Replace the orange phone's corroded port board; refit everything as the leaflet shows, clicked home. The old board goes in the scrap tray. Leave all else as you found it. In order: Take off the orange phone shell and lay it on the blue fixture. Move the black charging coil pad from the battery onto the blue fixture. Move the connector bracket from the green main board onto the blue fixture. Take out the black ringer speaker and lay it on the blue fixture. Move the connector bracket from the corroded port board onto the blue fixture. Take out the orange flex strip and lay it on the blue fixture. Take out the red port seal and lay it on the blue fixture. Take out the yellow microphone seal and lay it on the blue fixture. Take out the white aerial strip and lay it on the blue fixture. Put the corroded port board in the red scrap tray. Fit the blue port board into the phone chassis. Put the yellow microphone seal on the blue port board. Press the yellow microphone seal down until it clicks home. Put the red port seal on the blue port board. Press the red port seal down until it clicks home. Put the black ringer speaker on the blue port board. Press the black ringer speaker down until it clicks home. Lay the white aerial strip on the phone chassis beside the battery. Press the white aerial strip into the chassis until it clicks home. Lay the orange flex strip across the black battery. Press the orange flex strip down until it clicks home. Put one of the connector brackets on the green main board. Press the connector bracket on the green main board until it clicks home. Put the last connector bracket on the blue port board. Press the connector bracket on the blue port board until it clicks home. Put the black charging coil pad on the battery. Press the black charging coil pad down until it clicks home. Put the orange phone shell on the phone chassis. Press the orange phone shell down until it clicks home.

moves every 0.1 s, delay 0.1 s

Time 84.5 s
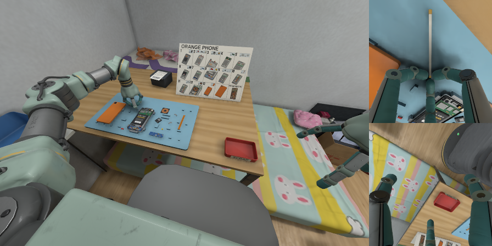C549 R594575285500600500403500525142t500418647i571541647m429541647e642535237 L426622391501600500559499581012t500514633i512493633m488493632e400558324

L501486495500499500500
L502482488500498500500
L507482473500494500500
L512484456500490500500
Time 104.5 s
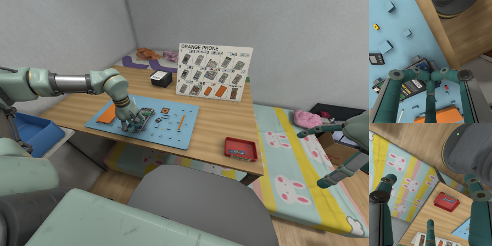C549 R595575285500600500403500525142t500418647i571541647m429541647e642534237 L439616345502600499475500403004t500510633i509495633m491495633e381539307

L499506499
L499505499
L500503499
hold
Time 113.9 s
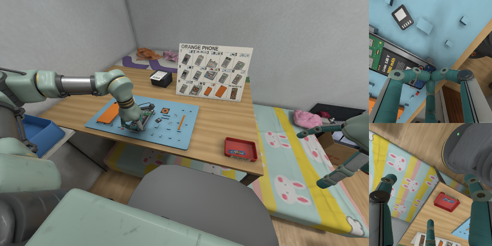C549 R595575285500600500403500525142t500418647i571541647m429541647e642535237 L443616343500600500572500431004t500510633i508495633m491495633e383542310

L500507499
L500505499
L500503499
hold
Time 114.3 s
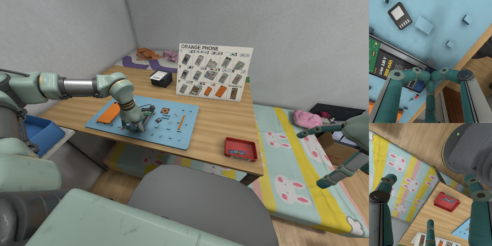C549 R595575285500600500403500525142t500418647i571541647m429541647e642535237 L443618343500600500572500431004t500510633i508495633m491495633e383543310

L500500499
hold
Li498502498
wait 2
Lt500499499i499501499m502501499
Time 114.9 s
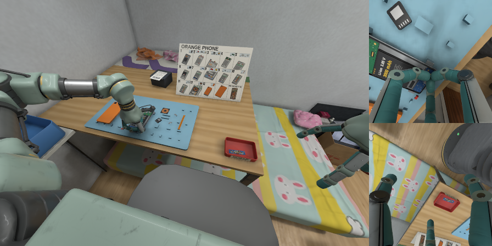C549 R595575285500600500403500525142t500418647i571541647m429541647e642535237 L443618343500600500572500431004t500510633i508495633m491495633e383543310

Lt500499500i499500500m500500501
Lt500502500i501499500m499499500
Lt500503500i503498500m497498500
Lt500505500i504498500m496498500
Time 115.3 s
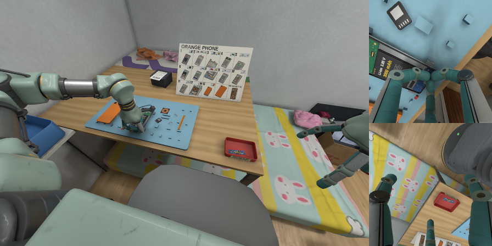C549 R595575285500600500403500525142t500418647i571541647m429541647e642535237 L443618343500600500572500431007t500512633i510494633m490494633e383543310

Li504498500m496498500
hold
L500499499
hold
hold
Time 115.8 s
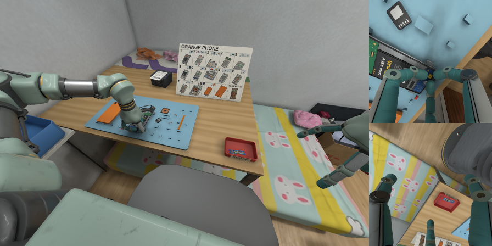C549 R595575285500600500403500525142t500418647i571541647m429541647e642535237 L443618343500600500572500431014t500515632i513493633m487492633e383543310

L500498499
L500497499
L500494499
L500491499
L499491499
hold
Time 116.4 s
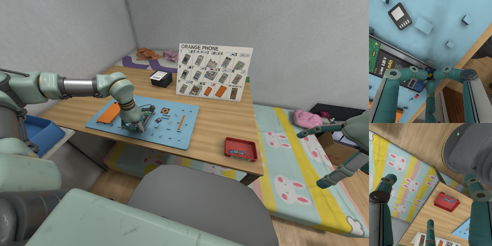C549 R595575285500600500403500525142t500418647i571541647m429541647e642535237 L443617343500600500572500431014t500515632i513493633m487492633e383542310

hold
hold
hold
L500499500t500496500i496502500m504502500
L500500500t500495500m505503500
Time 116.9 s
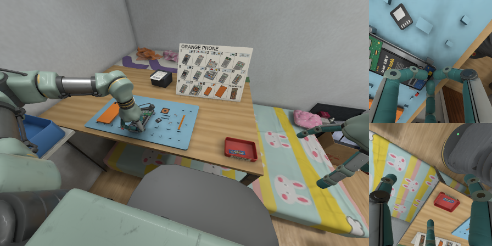C549 R595575285500600500403500525142t500418647i571541647m429541647e642535237 L443616343500600500572500431011t500513633i511493633m488493633e383542310

L500501500t500495500i496502500
L500502500t500495500i495503500m505503500
Lt500495500m505503500
L500502500t500495500i496503500m505503500
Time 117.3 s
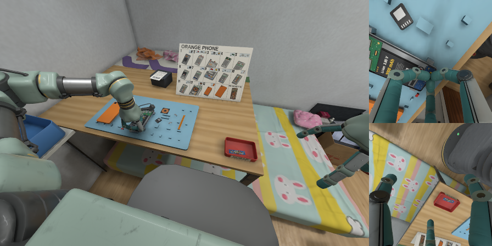C549 R595575285500600500403500525142t500418647i571541647m429541647e642535237 L443617344500600500572500431001t500508633i507496633m493496633e383542310

L500503499t500499499i498501498m503501498
L500504499t500497498i495503497m504503497
L500505499m505503496
L500507499t500496498
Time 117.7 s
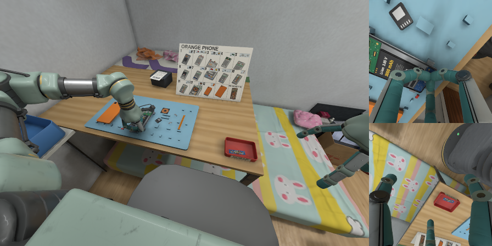C549 R595575285500600500403500525142t500418647i571541647m429541647e642535237 L443618344500600500572500431000t500507633i507496633m493496633e383543310

L500508499t500496498i494504496m506504496
L500510499t500493496i491506493m509505494
Lt500493496i489507492m511506493
Lt500493496
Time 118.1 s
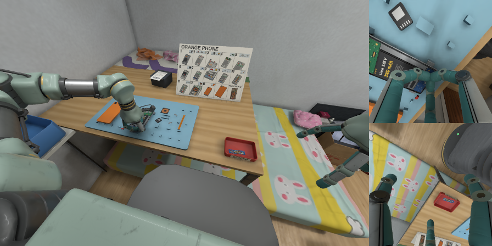C549 R595575285500600500403500525142t500418647i571541647m429541647e642535238 L443619344500600500572500431000t500506631i506496633m494496632e383543311

L500504499
L499501499
L499496499
L500492499
L500492498m510506493
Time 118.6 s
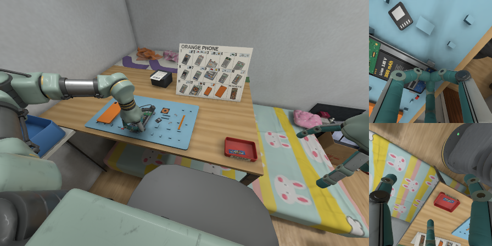C549 R595575286500600500403500525142t500418647i571541647m429541647e642535238 L443618344500600500572500431000t500506632i506496633m494496633e383543311

L500492498
hold
hold
hold
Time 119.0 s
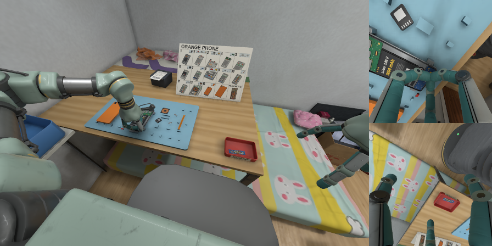C549 R595575285500600500403500525142t500418647i571541647m429541647e642535237 L443616344500600500572500431000t500506632i506496633m494496633e383542310

hold
L497497500i490506492
L494495500t500497497i494504494m505503495
L487494501t500505499i503498497m497498498
L479494501500501500500t500511501i508495500m491495500
L467496503t500511501i509495500m491494500
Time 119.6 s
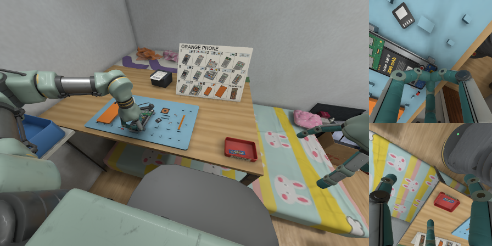C549 R595575285500600500403500525142t500418647i571541647m429541647e642535237 L441615344500600500572500430004t500511632i508495631m492495631e381542308

L456498504t500507501i507496501m493496501
L452500505
L454502505500501500500i501500500
L463504504
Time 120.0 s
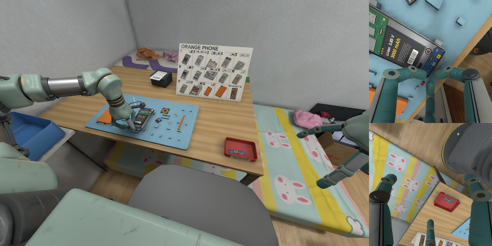C549 R594575285500600500403500525142t500418647i571541647m429541647e642535237 L429615345500600500571500430019t500517633i515491632m485491632e375544300

L473505503
L484504501
hold
hold
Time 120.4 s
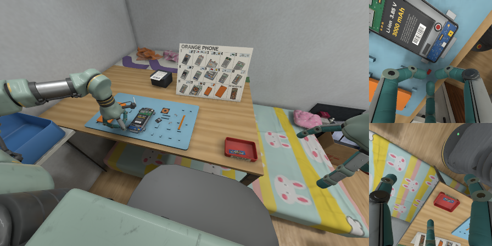C549 R595575285500600500403500525142t500418647i571541647m429541647e643535237 L421617347500600500571499429019t500518633i515492632m485491632e373545297

L499499499
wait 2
L500504499
L500509499501499500500
L501512499
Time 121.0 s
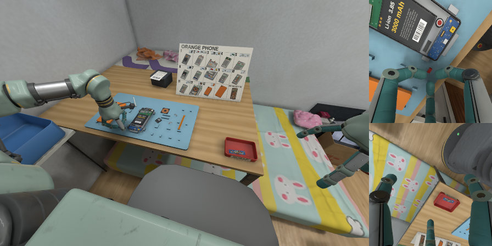C549 R595575285500600500403500525142t500418647i571541647m429541647e642535237 L421618347500600500571500430019t500518633i515492632m485491632e372546297

L501512499
L501508499500499500500
L500506499
hold
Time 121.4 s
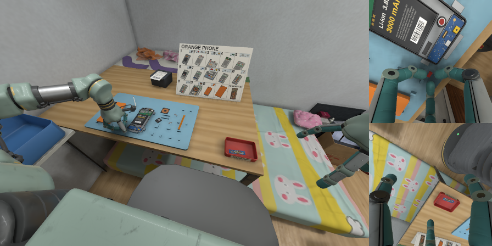C549 R595575285500600500403500525142t500418647i571541647m429541647e642535237 L421621347500600500572500430019t500518633i515492632m485491632e373547297

hold
hold
hold
Lt500496500i497502500m503502500
Lt500495500i496502500m504503500
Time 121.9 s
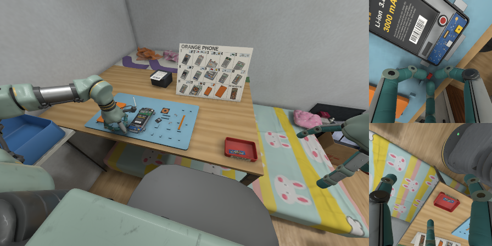C549 R595575285500600500403500525142t500418647i571541647m429541647e642535237 L421622347500600500572500430018t500517633i515492632m485491632e373547297

Lt500495500i496502500
Lt500496500i496502500m504502500
Lt500496500i496502500m504502500
Lt500496500i496502500m504502500
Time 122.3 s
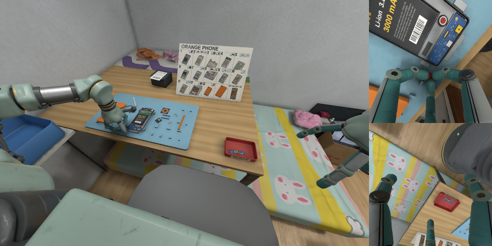C549 R595575285500600500403500525142t500418647i571541647m429541647e642535237 L421622347500600500572500430007t500511633i510494633m490494633e373547297

Lt500500499i499500500m501500500
Lt500499498i497502497m503502497
hold
hold
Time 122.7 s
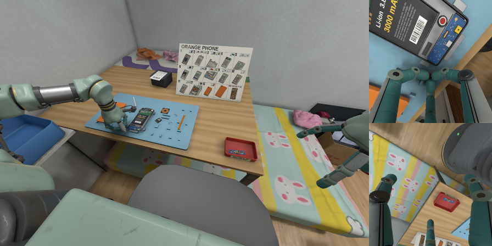C549 R595575285500600500403500525142t500418647i571541647m429541647e642535237 L421622347500600500572500430006t500511632i509495632m490495633e373547297

Li498501499m503501498
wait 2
L500497499
L500496499
L500493499
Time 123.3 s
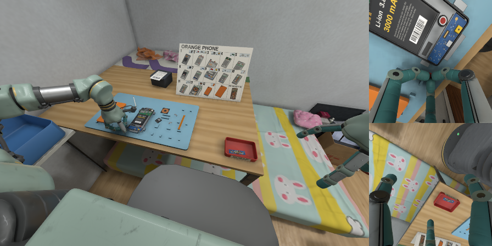C549 R595575285500600500403500525142t500418647i571541647m429541647e642535237 L421621347500600500572500430006t500511632i510495632m490494632e373547297

L501490499
L506486499
L512484498
L524484496
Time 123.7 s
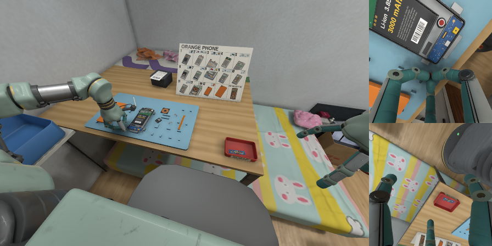C549 R595575285500600500403500525142t500418647i571541647m429541647e642535237 L423618346500600500572500430006t500511632i510495632m490494632e373546297

L534485494e516488520
L539489493
L538492494
L531497494
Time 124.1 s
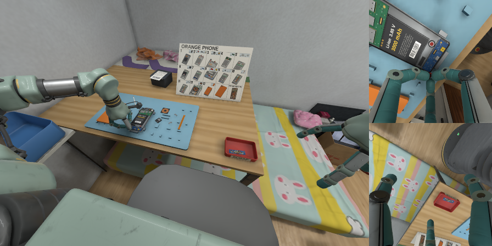C549 R595575285500600500403500525142t500418647i571541647m429541647e642535237 L433615345500600500572500430006t500511632i510495632m490494632e377543303

L523499496
L514501497
L507500498
hold
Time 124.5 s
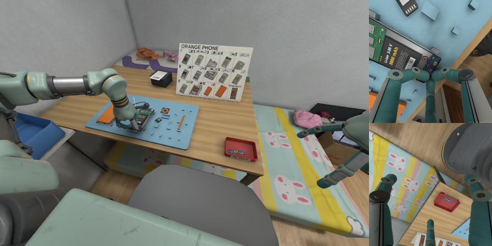C549 R595575285500600500403500525142t500418647i571541647m429541647e642534237 L438615344500600500572500430006t500511632i510495632m490494632e380542307

hold
hold
L500502499
L500506499
L500507499
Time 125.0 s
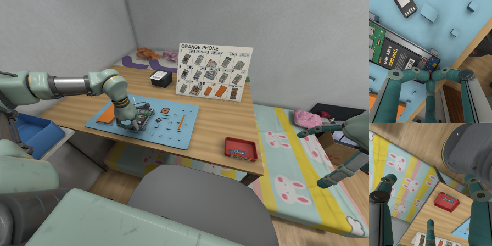C549 R595575285500600500403500525142t500418647i571541647m429541647e642534237 L438616344500600500572500430006t500511632i510495632m490494632e380542307

L500507499
L500505499
hold
L500502499
